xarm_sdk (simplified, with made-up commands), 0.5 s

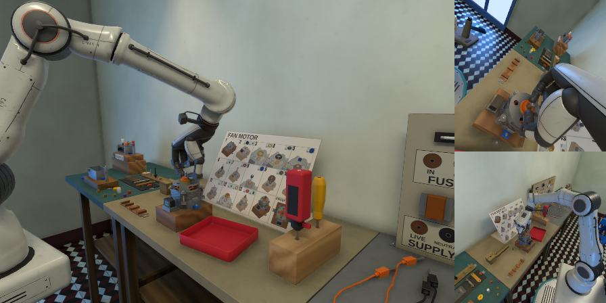R 533 -159 132, -1 2 -100, 21 98 1, 8, tips 24 44 153, 25 85 155, 9 63 92, -14 60 82, -31 58 74. Base. Camera -80 -742 366, 81 56 -17, 57 -82 -1
arm.set_servo_cartesian([533.3, -158.5, 131.8, 179.2, -0.5, 167.8])
arm.set_gripper_position(52)
arm.move_thumb(23.8, 44.3, 153.5)
arm.move_index(25.5, 85.3, 155.0)
arm.move_middle(9.3, 62.7, 91.5)
arm.move_ring(-14.2, 60.1, 81.6)
arm.move_little(-30.7, 58.4, 73.8)
base.move(0.0, 0.0, 0.0)

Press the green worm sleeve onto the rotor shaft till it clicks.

arm.set_servo_cartesian([542.9, -143.6, 172.0, 179.1, 0.2, 161.8])
arm.set_gripper_position(33)
arm.move_thumb(24.5, 47.1, 154.9)
arm.move_index(25.5, 86.9, 157.1)
arm.move_middle(8.9, 61.4, 104.9)
arm.move_ring(-14.1, 57.4, 93.5)
arm.move_little(-30.1, 55.5, 84.7)
base.move(0.0, -0.2, 0.0)
